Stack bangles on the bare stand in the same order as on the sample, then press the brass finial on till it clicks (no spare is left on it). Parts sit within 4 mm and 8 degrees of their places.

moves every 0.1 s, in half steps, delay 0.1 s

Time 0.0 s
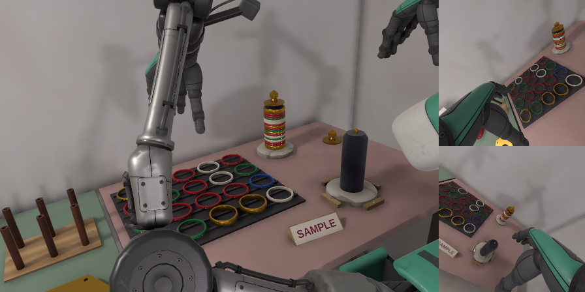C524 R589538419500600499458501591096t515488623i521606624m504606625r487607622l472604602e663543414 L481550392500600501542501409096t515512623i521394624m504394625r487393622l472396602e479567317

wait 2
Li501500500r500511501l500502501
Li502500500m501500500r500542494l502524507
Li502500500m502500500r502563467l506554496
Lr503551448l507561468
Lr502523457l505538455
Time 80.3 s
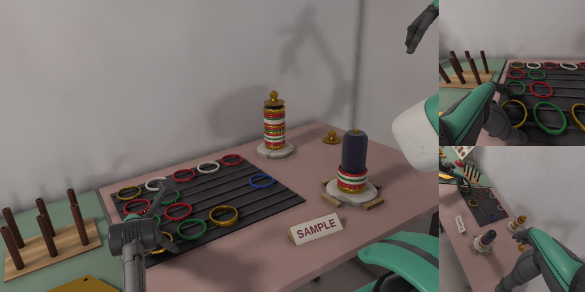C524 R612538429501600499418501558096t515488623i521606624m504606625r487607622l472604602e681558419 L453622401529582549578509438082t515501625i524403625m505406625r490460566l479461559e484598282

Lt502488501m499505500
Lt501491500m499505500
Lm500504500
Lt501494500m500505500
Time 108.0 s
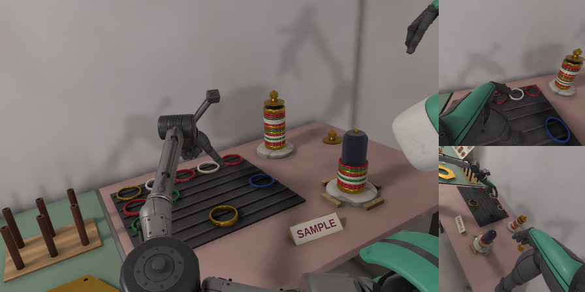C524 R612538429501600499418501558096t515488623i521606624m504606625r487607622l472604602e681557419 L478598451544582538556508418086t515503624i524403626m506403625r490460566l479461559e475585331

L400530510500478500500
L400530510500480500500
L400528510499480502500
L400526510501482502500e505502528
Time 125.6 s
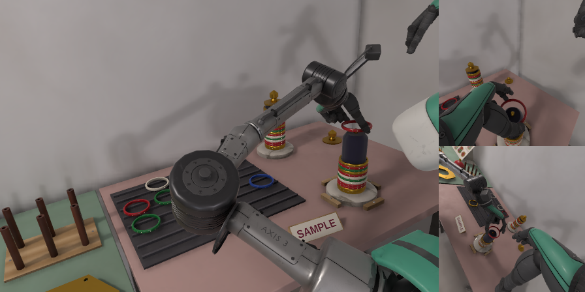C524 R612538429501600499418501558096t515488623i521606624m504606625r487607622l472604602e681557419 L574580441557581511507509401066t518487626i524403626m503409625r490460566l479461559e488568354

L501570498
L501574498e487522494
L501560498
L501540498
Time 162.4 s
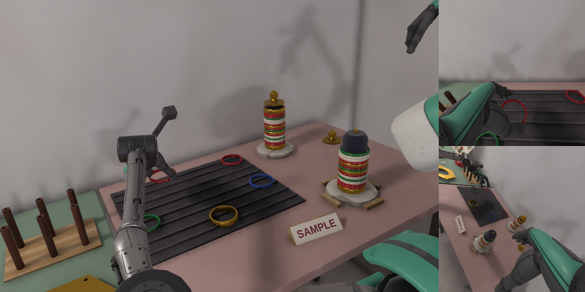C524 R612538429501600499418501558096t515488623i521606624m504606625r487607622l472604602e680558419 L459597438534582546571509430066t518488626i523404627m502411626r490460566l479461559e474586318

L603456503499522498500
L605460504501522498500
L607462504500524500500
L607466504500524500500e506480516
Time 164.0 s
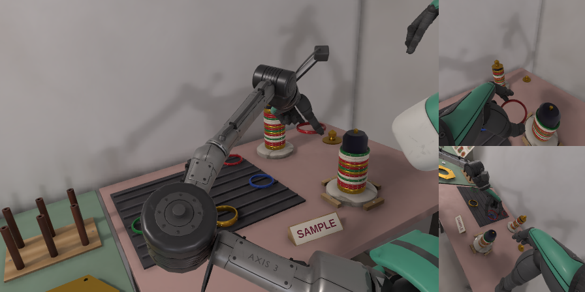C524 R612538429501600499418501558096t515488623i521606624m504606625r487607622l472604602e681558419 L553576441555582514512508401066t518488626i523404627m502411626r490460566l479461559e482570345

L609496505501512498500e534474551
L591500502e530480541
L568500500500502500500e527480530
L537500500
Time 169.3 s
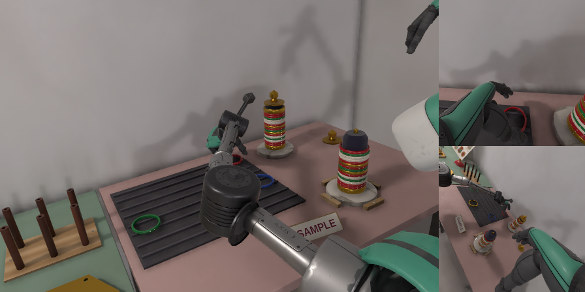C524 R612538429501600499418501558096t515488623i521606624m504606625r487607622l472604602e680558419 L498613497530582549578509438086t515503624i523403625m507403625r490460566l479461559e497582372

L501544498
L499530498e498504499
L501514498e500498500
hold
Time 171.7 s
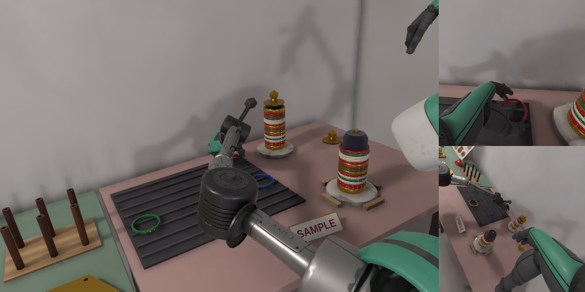C524 R612538429501600499418501558096t515488623i521606624m504606625r487607622l472604602e681558419 L500613495530582549578509438065t519486626i523403625m502410625r490460566l479461559e495579370

L555424457498520499500e484464469
L563430451498524499500e484466469
L566436447500528500500e482474468
L570444447500530500500e482482468
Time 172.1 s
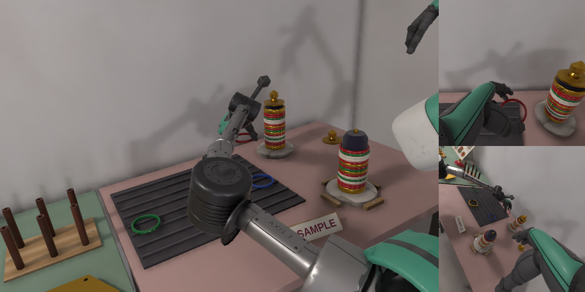C524 R612538429501600499418501558096t515488623i521606624m504606625r487607622l472604602e681557419 L511598487535582545570509429065t519486626i523403625m502410625r490460566l479461559e492574365

L575448446499532498500e486486469
L577452444499532498500
L578456442500534500500
L580462441500534500500
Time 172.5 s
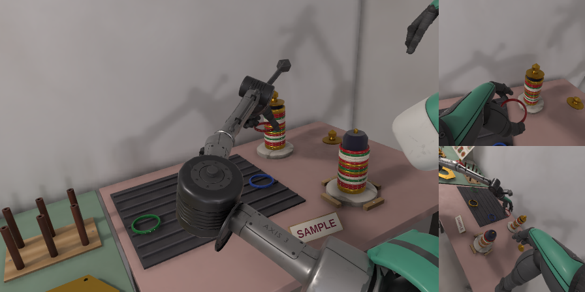C524 R612538429501600499418501558096t515488623i521606624m504606625r487607622l472604602e681557419 L529586474545582535551509414065t519486626i523403625m502410625r490460566l479461559e489570358

L580466441498534499500e494492484
L583470440498534499500e497492489
L585474440498532499500e497494489
L585478440498530499500e501496498
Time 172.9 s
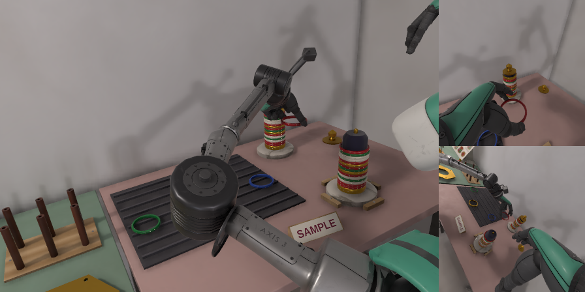C524 R612538429501600499418501558096t515488623i521606624m504606625r487607622l472604602e681558419 L544580463551582525531509405065t519486626i523403625m502410625r490460566l479461559e488569355

L585482440500528500500e501496498
L585486438501524498500e504490499
L583492440499520498500e504490499
L570498448498514499500
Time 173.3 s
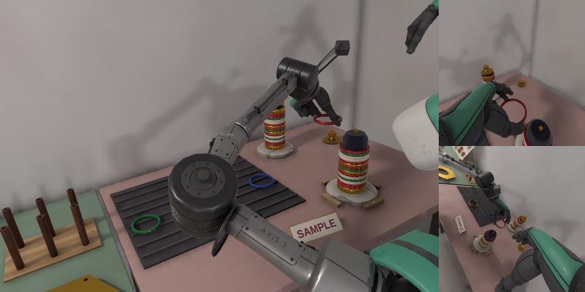C524 R612538429501600499418501558096t515488623i521606624m504606625r487607622l472604602e681558419 L562576449555582515512509401065t519486626i523403625m502410625r490460566l479461559e488567355

L554500461
L529500479
hold
L500500500
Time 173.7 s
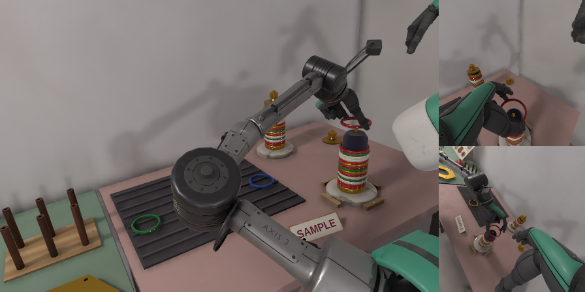C524 R612538429501600499418501558096t515488623i521606624m504606625r487607622l472604602e681557419 L574576441556582511506509401065t519486626i523403625m502410625r490460566l479461559e489565355

hold
L501502498
L501514498
L500530500
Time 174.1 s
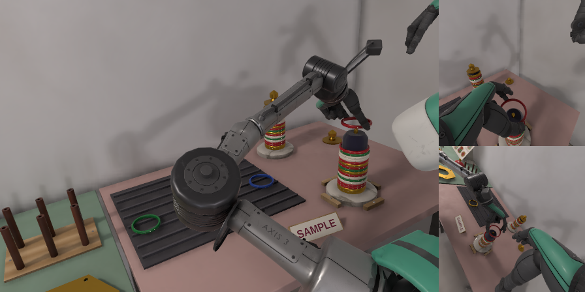C524 R612538429501600499418501558096t515488623i521606624m504606625r487607622l472604602e681557419 L574576441556582510506508401065t519486626i523403625m502410625r490460566l479461559e489566355

L500546500
L500554500e491514495
L500548500
L501534498
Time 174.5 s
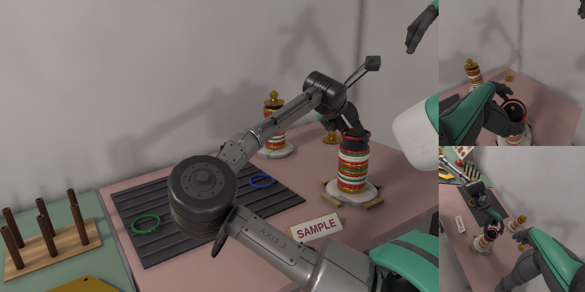C524 R612538429501600499418501558096t515488623i521606624m504606625r487607622l472604602e681558419 L574585441556582510506508401065t519486626i523403625m502410625r490460566l479461559e487568354

L501520498
hold
hold
hold
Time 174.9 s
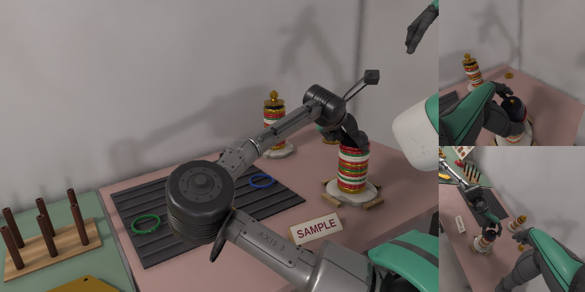C524 R612538429501600499418501558096t515488623i521606624m504606625r487607622l472604602e681557419 L574590441556582510506508401065t519486626i523403625m502410625r490460566l479461559e487570354

Lt500496500m500503500
L500496500t499500500m500501500
L496490499t500501500i500499500m500499500
L494478498t500502500i500498500m500498500
L490456499t500502500i500497500m500498500
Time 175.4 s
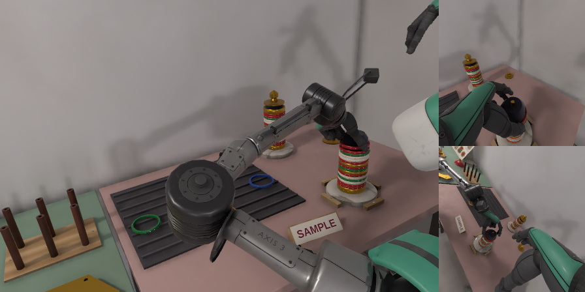C524 R612538429501600499418501558096t515488623i521606624m504606625r487607622l472604602e681557419 L573589441556582510506508401068t519488626i523402625m502408625r490460566l479461559e487570354

L480442497t500503500i500497500m500497500
L447458488500502500500t498509500i500499500m502495500e484500469
L415488479t498511499i500502500m503496500
L397514474501504498500t497510499i500504500
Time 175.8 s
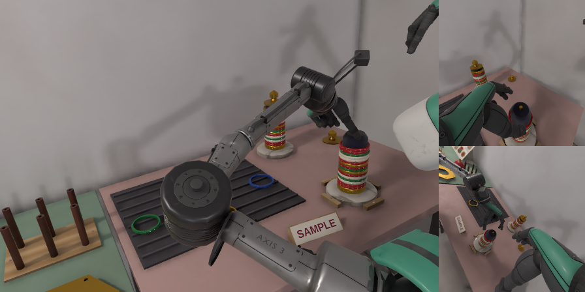C524 R612538429501600499418501558096t515488623i521606624m504606625r487607622l472604602e681557419 L563580439556582510506509401079t517496626i523400625m504403625r490460566l479461559e483570348

L395530476500506500500t498507499m502499500
L399538477500506500500
L403540476500506500500e474538435
L403544476500506500500t499501499
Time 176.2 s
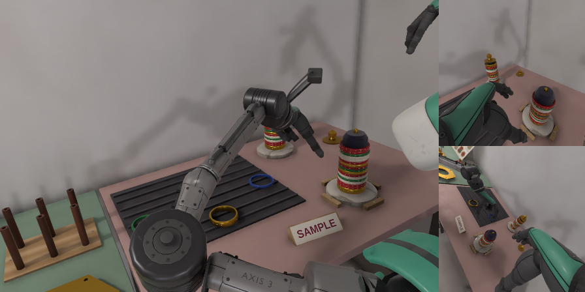C524 R612538429501600499418501558096t515488623i521606624m504606625r487607622l472604602e681558419 L541588434557582508502509400085t516502625i523403625m506403625r490460566l479461559e476580334

L401544477500506500500
L401546477498506499500
L402546478500508500500t500501500
L404546478500508500500
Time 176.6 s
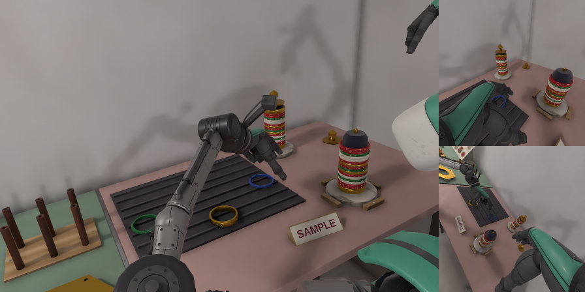C524 R612538429501600499418501558096t515488623i521606624m504606625r487607622l472604602e681558419 L522597429557582506498509400086t515503624i523403625m506403625r490460566l479461559e474586325

L404546478500506500500
L402548478500506500500e500512471
L404548478
L418540480499504502500
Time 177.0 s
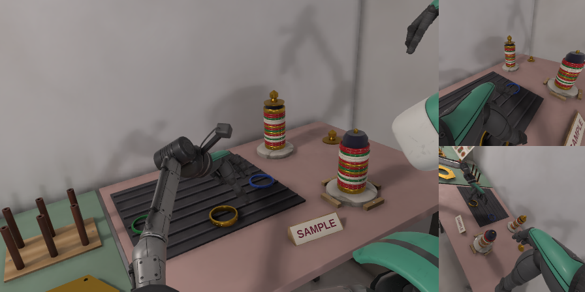C524 R612538429501600499418501558096t515488623i521606624m504606625r487607622l472604602e681557419 L501607424558582504493509401086t515504625i523403625m506403625r490460566l479461559e473591318

L438532485
L467516493
hold
L501500498
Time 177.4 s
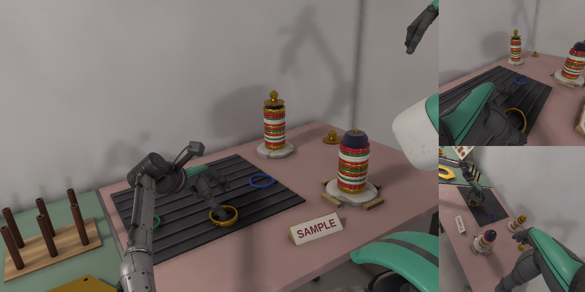C524 R612538429501600499418501558096t515488623i521606624m504606625r487607622l472604602e681557419 L490613422557582503492509401086t515504625i523403625m506403625r490460566l479461559e473593315

hold
L500502500
L499520498
L498538493
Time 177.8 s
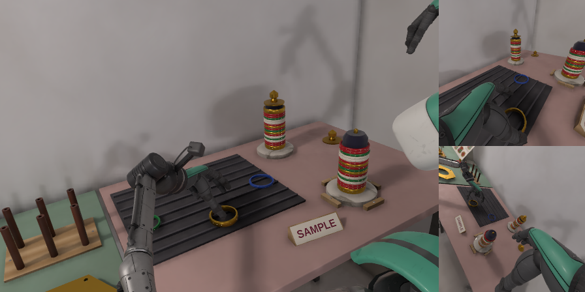C524 R612538429501600499418501558096t515488623i521606624m504606625r487607622l472604602e681557419 L490614421557582502492509401086t515504625i523403625m506403625r490460566l479461559e473593315

L498540493
L499530498
L500516500
hold
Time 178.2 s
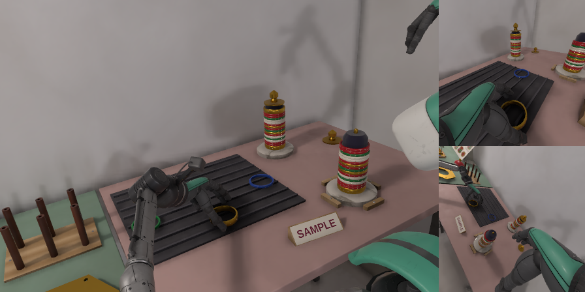C524 R612538429501600499418501558096t515488623i521606624m504606625r487607622l472604602e681557419 L490621421557582502492508401086t515504625i523403625m506403625r490460566l479461559e473595314

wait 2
Lt501493500m498506500
Lt502487501
Lt502487501m498506500
Lt502489501m499505500
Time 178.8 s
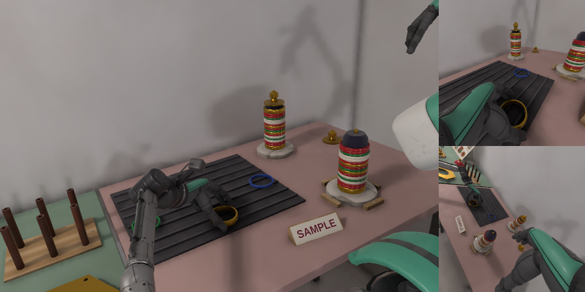C524 R612538429501600499418501558096t515488623i521606624m504606625r487607622l472604602e681557419 L490621421557582502492508401078t516497625i523403625m504407625r490460566l479461559e473595314

Lt501491500m500505500
Lm500505500
Lt501494500m500505500
Lt500493500
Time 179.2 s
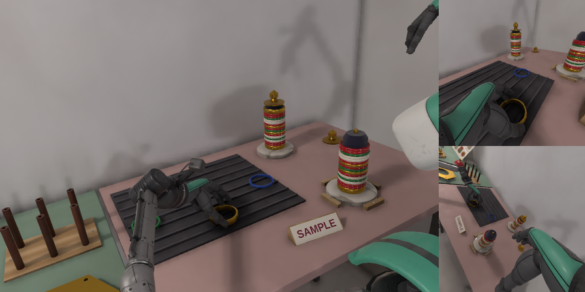C524 R612538429501600499418501558096t515488623i521606624m504606625r487607622l472604602e681557419 L490621421557582502492508401066t518488626i523403625m504410625r490460566l479461559e473595314

hold
Lt500494500
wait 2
L502482501
L506460502
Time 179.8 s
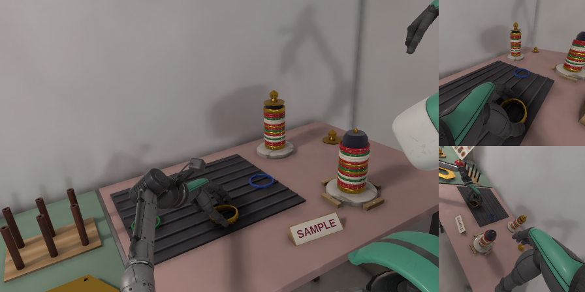C524 R612538429501600499418501558096t515488623i521606624m504606625r487607622l472604602e681557419 L490621421557582502492508401066t518487626i523403625m503410625r490460566l479461559e473595314

L522434504
L539418509500498500500
L557414513e500474516
L571418515500496500500
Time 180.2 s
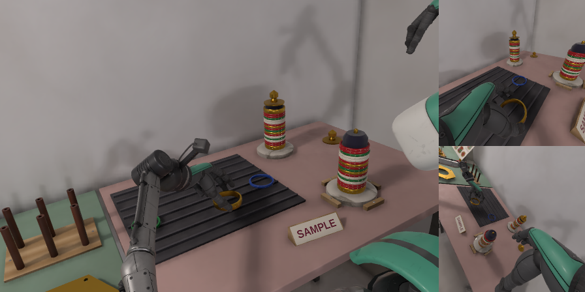C524 R612538429501600499418501558096t515488623i521606624m504606625r487607622l472604602e681557419 L494609422557582503493509401066t518487626i523403625m503410626r490460566l479461559e473593316

L580426518500496500500
L586434519500496500500
L592442521500494500500
L596446522500494500500
